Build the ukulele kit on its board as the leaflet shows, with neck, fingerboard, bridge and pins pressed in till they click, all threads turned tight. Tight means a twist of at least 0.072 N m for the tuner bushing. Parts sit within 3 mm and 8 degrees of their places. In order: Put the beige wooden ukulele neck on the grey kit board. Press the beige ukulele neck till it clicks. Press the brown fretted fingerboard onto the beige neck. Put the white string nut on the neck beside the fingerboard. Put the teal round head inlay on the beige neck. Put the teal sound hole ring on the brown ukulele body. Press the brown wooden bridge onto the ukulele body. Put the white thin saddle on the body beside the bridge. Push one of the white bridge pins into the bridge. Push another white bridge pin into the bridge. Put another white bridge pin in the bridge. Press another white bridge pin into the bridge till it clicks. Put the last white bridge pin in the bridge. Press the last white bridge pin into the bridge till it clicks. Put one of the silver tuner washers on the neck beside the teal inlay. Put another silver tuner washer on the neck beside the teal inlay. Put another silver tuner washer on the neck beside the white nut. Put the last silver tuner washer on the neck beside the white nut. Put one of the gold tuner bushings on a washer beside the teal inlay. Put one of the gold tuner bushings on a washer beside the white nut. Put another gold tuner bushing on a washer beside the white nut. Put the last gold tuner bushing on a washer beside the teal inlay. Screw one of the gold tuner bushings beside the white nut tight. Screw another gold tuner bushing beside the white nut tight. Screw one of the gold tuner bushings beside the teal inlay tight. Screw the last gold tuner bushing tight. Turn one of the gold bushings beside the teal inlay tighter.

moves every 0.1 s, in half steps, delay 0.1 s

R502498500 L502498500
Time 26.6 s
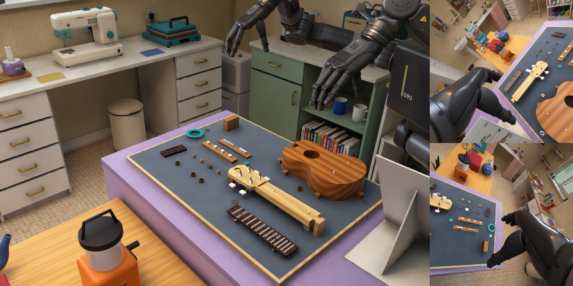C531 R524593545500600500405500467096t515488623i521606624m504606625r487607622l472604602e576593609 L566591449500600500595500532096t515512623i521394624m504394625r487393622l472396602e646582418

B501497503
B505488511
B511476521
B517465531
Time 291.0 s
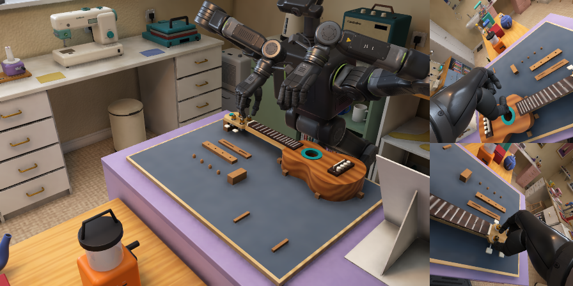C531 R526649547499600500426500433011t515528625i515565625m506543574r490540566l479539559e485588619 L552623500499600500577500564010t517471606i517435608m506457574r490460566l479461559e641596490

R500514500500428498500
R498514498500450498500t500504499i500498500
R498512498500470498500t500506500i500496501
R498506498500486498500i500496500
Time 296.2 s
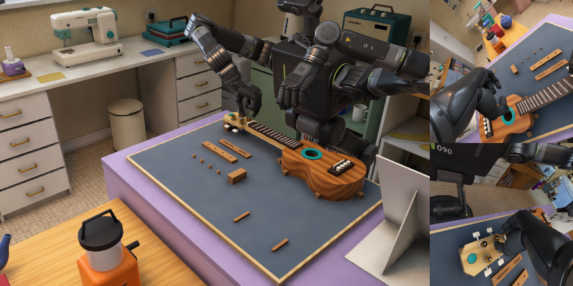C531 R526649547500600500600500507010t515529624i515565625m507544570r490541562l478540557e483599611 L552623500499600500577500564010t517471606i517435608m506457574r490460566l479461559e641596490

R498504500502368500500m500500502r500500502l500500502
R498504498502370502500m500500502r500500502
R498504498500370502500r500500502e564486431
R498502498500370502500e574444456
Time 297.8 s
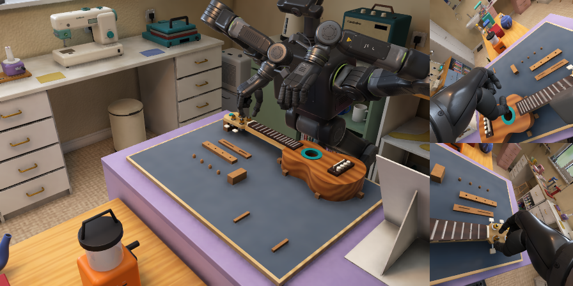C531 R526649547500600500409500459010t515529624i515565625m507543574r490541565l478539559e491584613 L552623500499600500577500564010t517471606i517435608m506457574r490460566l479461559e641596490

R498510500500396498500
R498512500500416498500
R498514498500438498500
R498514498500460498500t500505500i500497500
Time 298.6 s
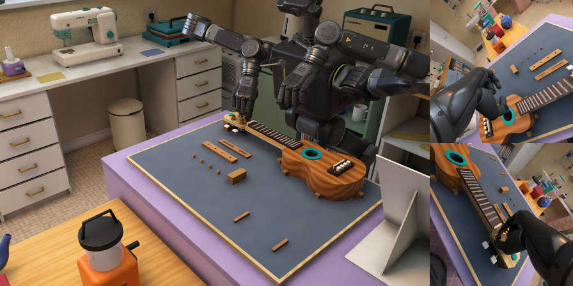C531 R526651547500600500467500406004t515533624i515561625m507543574r490541565l478539559e478596627 L552623500499600500577500564010t517471606i517435608m506457574r490460566l479461559e641596490

Rt500499500i500496500
Rt501504499i501496499
Rt501510497i501491497m500500497r500500498l501500498
Rt501515495i502488495r500500497
R498502498500504500500m500500497l501500497
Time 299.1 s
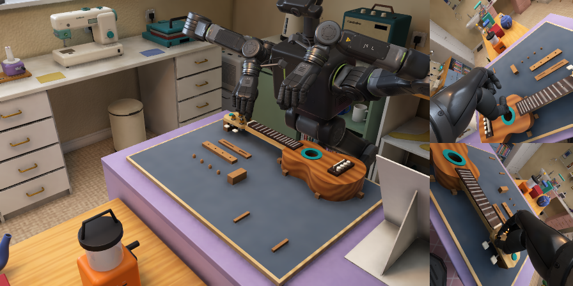C531 R526651547499600500466500406001t515535624i516559625m507543573r490541564l479539558e478596626 L552623500499600500577500564010t517471606i517435608m506457574r490460566l479461559e641596490

R498502498500520500500t501515495i502487495m500500497r500500497
R498502498500540500500m500500497r500500497l501500498
R498502498500566500500m500500497l500500498e542452454
R498502498500586500500m500500497r500500497l500500498
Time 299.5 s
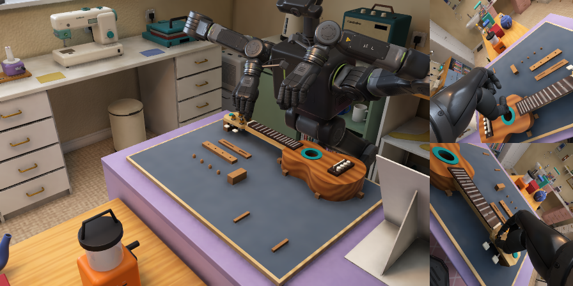C531 R526652547500600500450500414001t514536624i516559625m507544569r490541561l479539556e482592621 L552623500499600500577500564010t517471606i517435608m506457574r490460566l479461559e641596490

R498502498500608500500
R498504498500620500500t503514496i502487496m500500497r500501497l500501498e585454411
R498502498500626500500
R498502498500628500500m500500497l500501498e582476424
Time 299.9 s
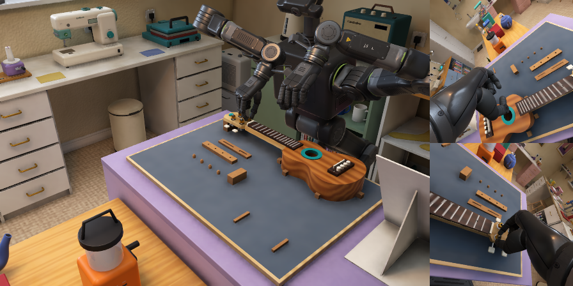C531 R526652547500600500405500469001t514535624i516558625m507544566r490541558l479540553e495585605 L552623500499600500577500564010t517471606i517435608m506457574r490460566l479461559e641596490

R498504498500630500500t503515495m500501498r499501499e552516427
R498504498502632500500
R498504498502630498500
R498504498500630500500t504514495m500501499r500501499l500501499
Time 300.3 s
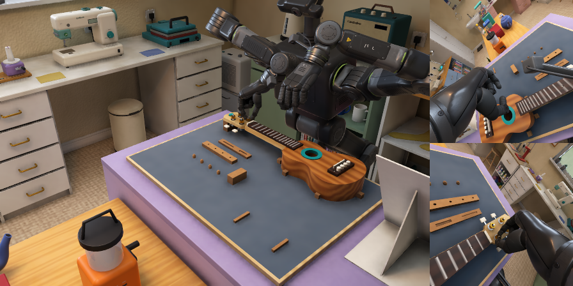C531 R526652547500600500415500553001t514535624i516558625m507545563r490542557l478541552e504589593 L552623500499600500577500564010t517471606i517435608m506457574r490460566l479461559e641596490

R498504498500632500500
R496504498500628498500
R496504496500614498500e472530505
R496502496500596498500e457542512
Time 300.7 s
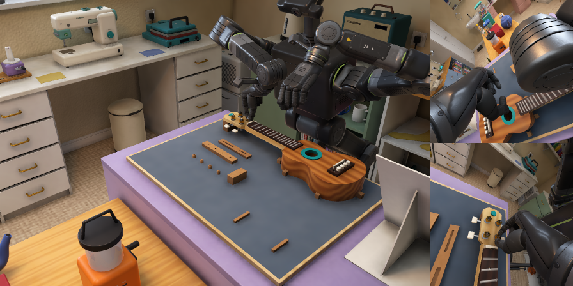C531 R526652547499600500475500597001t515535624i516558625m507545563r490543556l478542551e504593590 L552623500499600500577500564010t517471606i517435608m506457574r490460566l479461559e641596490

R496504498500572498500e455542514
R496504498498554498500t502511497i502490497e463526520
R498504498500530498500t501504499i501497499
R496502498t501500500i500501500
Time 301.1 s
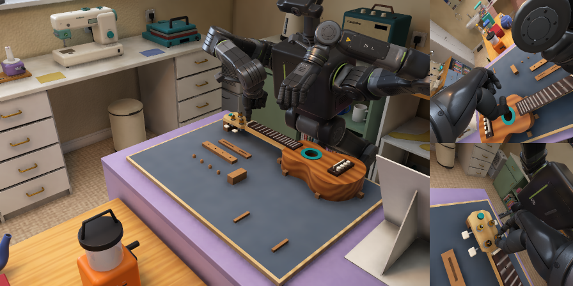C531 R526652547499600500530500595002t515535624i516558625m507546563r490543556l478542551e497602591 L552623500499600500577500564010t517471606i517435608m506457574r490460566l479461559e641596490

Rt500499500i499502500
Rt500498500i499502500
Rt501498500i500502500
Ri500502500
Rt501498500i500501500m500500501r500500501l500500501
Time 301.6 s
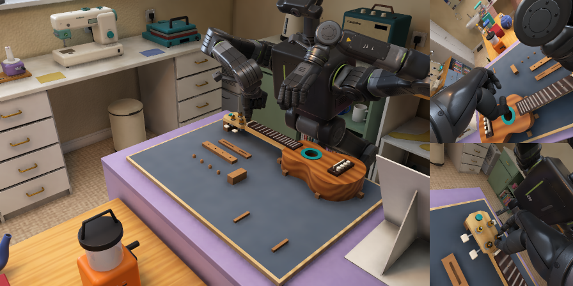C531 R526652547500600500532500595006t515532625i516561625m507545563r490543556l478542551e497602591 L552623500499600500577500564010t517471606i517435608m506457574r490460566l479461559e641596490

R498502498500498500500t500499500m500498504r500500503l500499504
R498504500504492498500m500497506r500499504l500499503e508486498
R498506500510488497500i500501500m499499505r500498507l501498505e522472497
R498506500508490498500m499500503l500500503
R498506498m500500502r500499504
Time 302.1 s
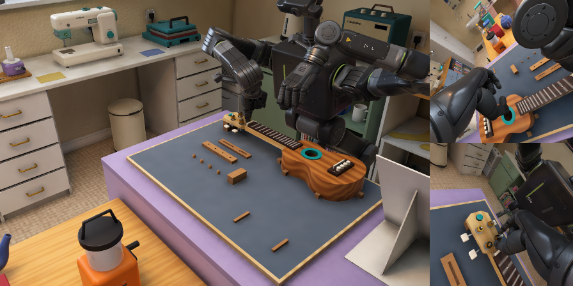C531 R526652547500600504527496596008t515530625i516563625m506543568r490541562l478540556e499600590 L552622500499600500577500564010t517471606i517435608m506457574r490460566l479461559e641595490

Rm500500502l500500502
Rm500500502r500500501l501500501
Rt499502499m500500502
Rm500500502l501499501
